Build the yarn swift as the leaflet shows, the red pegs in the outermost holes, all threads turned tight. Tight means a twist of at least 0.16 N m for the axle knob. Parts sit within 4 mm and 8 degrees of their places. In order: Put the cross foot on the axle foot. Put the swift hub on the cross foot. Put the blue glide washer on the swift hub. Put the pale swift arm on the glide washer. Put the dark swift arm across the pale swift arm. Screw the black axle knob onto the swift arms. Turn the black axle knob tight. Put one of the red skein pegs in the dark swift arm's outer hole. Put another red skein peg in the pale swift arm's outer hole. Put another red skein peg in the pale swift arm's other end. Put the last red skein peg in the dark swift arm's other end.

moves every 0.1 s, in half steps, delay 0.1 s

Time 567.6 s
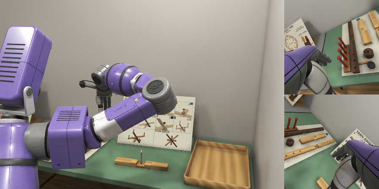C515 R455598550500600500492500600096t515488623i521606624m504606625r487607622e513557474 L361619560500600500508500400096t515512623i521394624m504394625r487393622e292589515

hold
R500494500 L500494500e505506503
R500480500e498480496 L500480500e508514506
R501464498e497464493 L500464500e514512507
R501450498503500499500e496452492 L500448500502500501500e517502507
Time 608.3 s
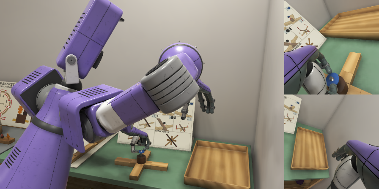C515 R544575488500600500576500565096t515488623i521606624m504606625r487607622e513529397 L498653567510599488417502444017t516479606i518438608m506455564r490458558e401621578

L500510500
L500510500
L500510500
L500512500
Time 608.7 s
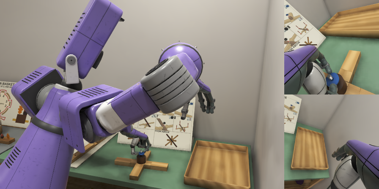C515 R544575488500600500576500565096t515488623i521606624m504606625r487607622e513529397 L498655567510599488417502444017t516479606i518438608m506455564r490458558e401622577

L500512500
L500512500
L500510500
L500508500
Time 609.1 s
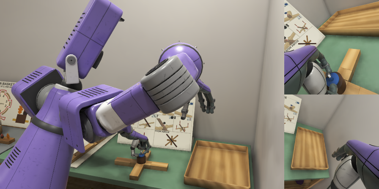C515 R544575488500600500576500565096t515488623i521606624m504606625r487607622e513529397 L498658567510599488417502444017t516479606i518438608m506455564r490458558e400623577

L500504500
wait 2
Lt499499500i500503499
Lt500500501i500501500
Lt500501500i500499500
Lt500502500i500498500
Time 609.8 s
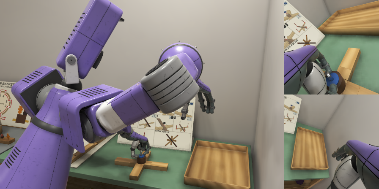C515 R544575488500600500576500565096t515488623i521606624m504606625r487607622e513529397 L498659567510599488417502444017t516479607i518438608m506455564r490458558e400623576

Lt500503500i500497500
Lt498504500i500496500
Lt498506501i499491500m500501504r500501503
Lt498506501i499491499m500500506r500501505
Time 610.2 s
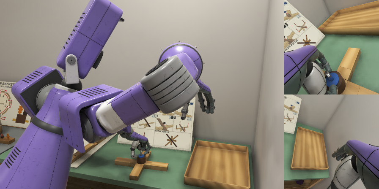C515 R544575488500600500576500565096t515488623i521606624m504606625r487607622e513529397 L498659567510599488417502444021t516481606i518434608m506455564r490458558e400623576

Lt500505501m500500506r500501506
Li499498500m500500505r500501505
L498502499t501504500m500501504
L500498500t501500500r500500502
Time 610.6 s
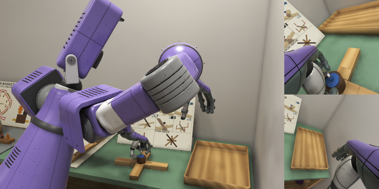C515 R544575488500600500576500565096t515488623i521606624m504606625r487607622e513529397 L498659567510599488417501444030t515486608i517427608m506456572r490460565e400623576

L500490500t501496499
L500484500t501495499
L500474500t501495499
L500464500t500496500
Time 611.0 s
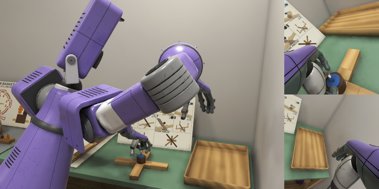C515 R544575488500600500576500565096t515488623i521606624m504606625r487607622e513529397 L498656567510599488417502444026t516483607i516427608m506457574r490460566e400623577

L500456500t500497500
L500452500
L500458500
L500468500
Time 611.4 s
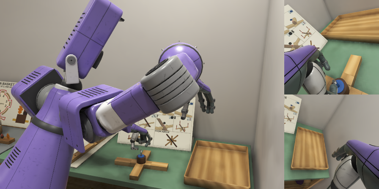C515 R544575488500600500576500565096t515488623i521606624m504606625r487607622e513529397 L498647567510599489417502444022t516479607i516427608m506457574r490460566e402621579

L500480500
hold
hold
hold
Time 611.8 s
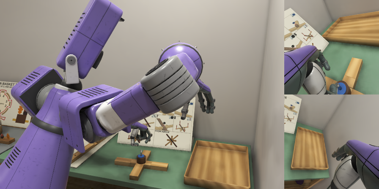C515 R544575488500600500576500565096t515488623i521606624m504606625r487607622e513529397 L498644567510599488417502444022t516479607i516427608m506457574r490460566e404619580

Lt500500501i500499502m500500501
Lt501505508i500492510m499499512r500501505
Lt501515515i501480516m498487534r499500524
Lt498526515i503474513m498456547r498475549
Lt499527508i504481506m499443537r498439549
Lt499517502i504491501m500459517r499440529
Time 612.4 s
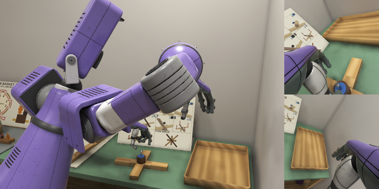C515 R544575488500600500576500565096t515488623i521606624m504606625r487607622e513529397 L498644567510599488417502444054t517494622i517406624m504443610r489459593e404619580

Lt500506499i502496500m500478501r499459505
Lt499502499i501497499m500489499r500483498
hold
hold
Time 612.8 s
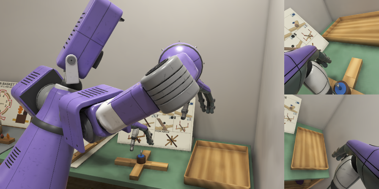C515 R544575488500600500576500565096t515488623i521606624m504606625r487607622e513529397 L498644567510599488417502444096t516510623i521396625m504398625r488396622e404619580

Lt500501500
hold
L490500510t500489502i500502500m500505500r500505500
L471502528t500483502i500508500m500511500r500511500e460480516
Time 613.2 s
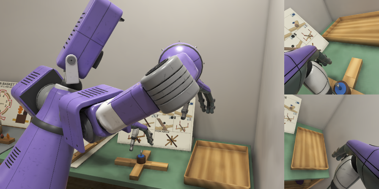C515 R544575488500600500576500565096t515488623i521606624m504606625r487607622e513529397 L498644567510599488417502444096t515512623i521399626m504394625r488393622e404619580

L448506551t500485501i500508499m500512500r500511500
L429508568500502500500t500490500m500512500r500511500
L417510579502514501500t500497499i500507499m500512500r500511500
L412512585505532503500t500495500i500505500m500506500r500511500
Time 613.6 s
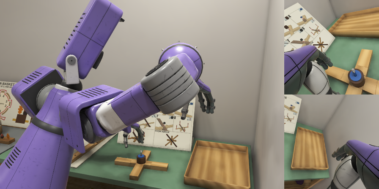C515 R544575488500600500576500565096t515488623i521606624m504606625r487607622e513530397 L486645579510599489416502445071t515494625i521408625m504409625r488407622e390613583

L407510589505546503500i500506500m500505500r500504500
L404510594507554505500i500501500m500501500r500503500
L409508590508554503500t500494500i500503500m500502500
L411508587508552503500t500501500i500501500m500501500
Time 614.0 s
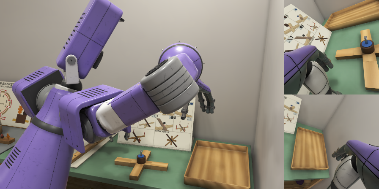C515 R544575488500600500576500565096t515488623i521606624m504606625r487607622e513530397 L469647595504599490404501471061t515491625i521414625m504415625r488415622e370593586

L412508585507552500500t500497500i500504500m500502500
L411508584507554500500t500502500i500501500
L410510581507554500500
L416512576508552498500
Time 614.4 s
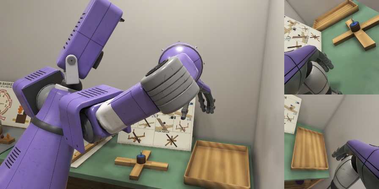C515 R544575488500600500576500565096t515488623i521606624m504606625r487607622e513530397 L447649616500600496401500513057t515489625i521417625m504416625r488416622e364583585

L435518560506542499500
L454526542504528501500
L475526522503516502500
L488518506
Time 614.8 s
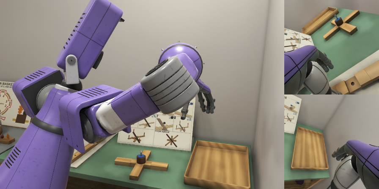C515 R544575488500600500576500565096t515488623i521606624m504606625r487607622e513530397 L435653627501600500407501538058t515490625i521417625m504417625r488416622e367588586

hold
hold
hold
L501512498t500497500i500504500m500504500r500504500
L501524498t500496500i500505500m500505500r500505500
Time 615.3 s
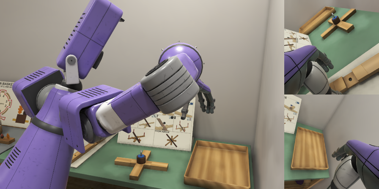C515 R544575488500600500576500565096t515488623i521606624m504606625r487607622e513530397 L434654627500600501408500539058t515490625i521417625m504417625r488416622e367589586

L499536497497502501500t500496500i500505500m500505500r500505500
L500540500t500496500i500505500m500505500r500505500
L500538500500500500500t500496500i500505500m500505500r500505500
L500528500t500496500i500505500m500505500r500505500
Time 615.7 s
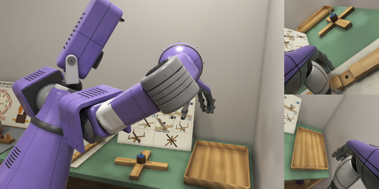C515 R544575488500600500576500565096t515488623i521606624m504606625r487607622e513530397 L434661627500600499408500540048t515486625i521422625m504422625r488422622e370594586

L500514500t500496500i501505500m500505500r500505500
Lt500495500i501505500m500505500r500506500
Lt500495500i500505500m500505500r500506500
Lt499495500i500505500m500505500r500506500
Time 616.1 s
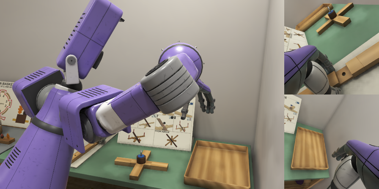C515 R544575488500600500576500565096t515488623i521606624m504606625r487607622e513530397 L434665627500600500408500540037t516481625i521429625m504429625r488428622e370596585

Lt499495500i500505500m500505500r500506500
Lt500498500i500505500m500505500r500506500
Lt500493498i500503499m500502499r500502499
Lt502480495i499508498m500503498r500503499
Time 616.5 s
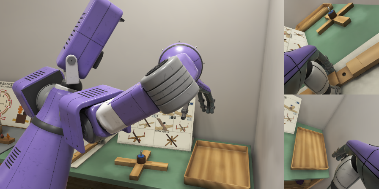C515 R544575488500600500576500565096t515488623i521606624m504606625r487607622e513530397 L434665627500600500408500540029t515478625i521434626m504434626r488434622e370596585

L500498500t503469490i499513496m500506497r500504498
L500488500t503468489i499515495m500508497
L501472498i500517494m500509497
L502436494t501470490i500518494e479458502
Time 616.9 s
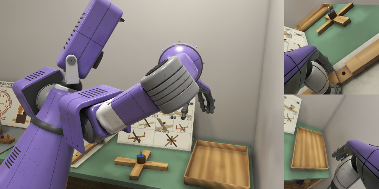C515 R544575488500600500576500565096t515488623i521606624m504606625r487607622e513530397 L434664627500600500408500540026t516475624i521434626m504434625r487435622e370595585

L504406483e471436504
L510392461e461422497
L519396433e458414491
L527416407
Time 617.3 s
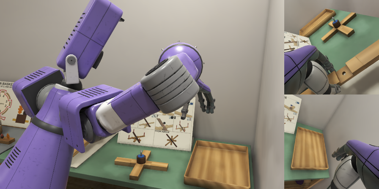C515 R544575488500600500576500565096t515488623i521606624m504606625r487607622e513529397 L435647623500600501408500540026t517475624i521434626m504434625r487435621e364583585

L534436390
L539458379497504501500
L549470379497508501500
L565480387498518499500t499470489
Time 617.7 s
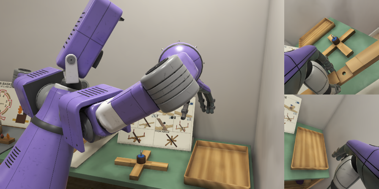C515 R544575488500600500576500565096t515488623i521606624m504606625r487607622e513529397 L441634605499600501408499540026t517475624i521434626m504434625r487435621e358565583

L582488401498528499500e547630523
L600496421498534499500e593660530
L617500435498536499500
L623506451498534499500
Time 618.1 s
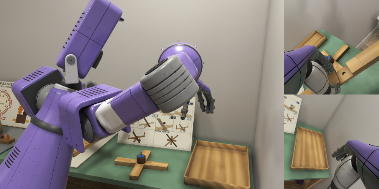C515 R544575488500600500576500565096t515488623i521606624m504606625r487607622e513529397 L458630581500600500417500556026t516475624i521434626m504434625r487435621e368587587

L629510460500536500500
L627516471500536500500
L625520474500534500500
L612528478499530497500
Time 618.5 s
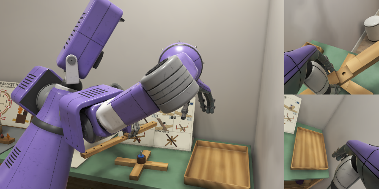C515 R544575488500600500576500565096t515488623i521606624m504606625r487607622e513529397 L484633573499600500434499575026t516475624i521434626m504434625r487435621e401605590

L590536482501524498500
L551542489501516498500
L519540496
L502526501499502497500
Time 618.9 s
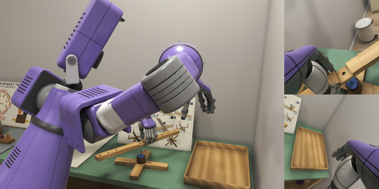C515 R545575488500600500576500565096t515488623i521606624m504606625r487607622e513529397 L503640569499600500449499586026t516475624i521434626m504434625r487435621e424608585

hold
L500500500
hold
L500500500499500502500
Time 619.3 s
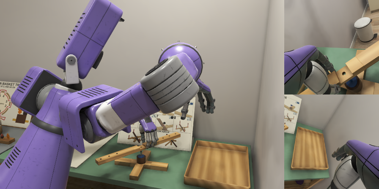C515 R544575488500600500576500565096t515488623i521606624m504606625r487607622e513529397 L504643569500600500450500587026t516475624i521434626m504434625r487435621e424609585

L501502503497504505500t498470490m501509497
L501504503494508508500
L502506501495506507500
L502506501498504503500
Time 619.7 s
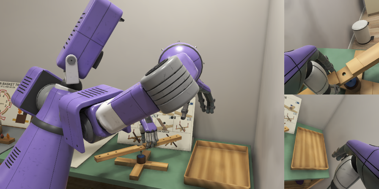C515 R544575488500600500576500565096t515488623i521606624m504606625r487607622e513529397 L504644570497600498452500588026t515475624i521434625m504434625r487435622e426608584

L500508500
L500508500
L500510500
L500512500t501469489
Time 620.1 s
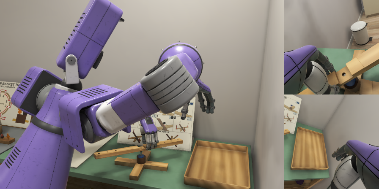C515 R544575488500600500576500565096t515488623i521606624m504606625r487607622e513529397 L504646570496600497454501589026t514476625i521435625m504434625r487434622e427609584

L500498500
hold
hold
hold
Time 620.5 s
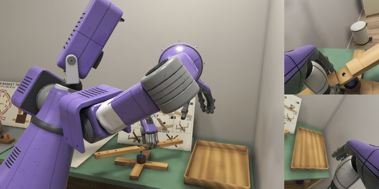C515 R544575488500600500576500565096t515488623i521606624m504606625r487607622e513529397 L504645570495600497454501589026t514476625i521435625m504434625r487434622e427609584

hold
hold
L497492501t503469489
L497486501
L500488500
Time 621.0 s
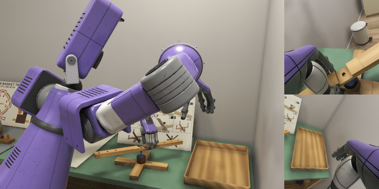C515 R544575488500600500576500565096t515488623i521606624m504606625r487607622e513529397 L504645570495600497454501589026t514476625i521435625m504434625r487434622e427609584

hold
hold
L500498500
L500498500500498500500
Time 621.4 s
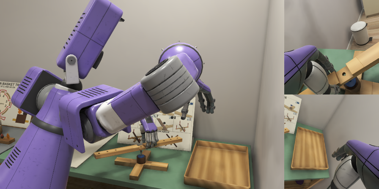C515 R544575488500600500576500565096t515488623i521606624m504606625r487607622e513529397 L504644570496600497454501589026t515476625i521435625m504434625r487434621e427608584

L500498500504494498500
L499500497505492496500
L499502497504494498500
L498506499
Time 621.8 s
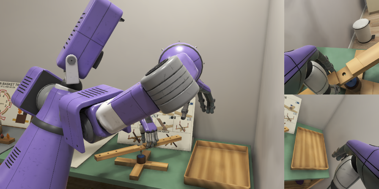C515 R544575488500600500576500565096t515488623i521606624m504606625r487607622e513529397 L504644569498600499450499587026t515476625i521435625m504434625r487434621e425609584

L500508500
L500510500
L500510500
L500512500
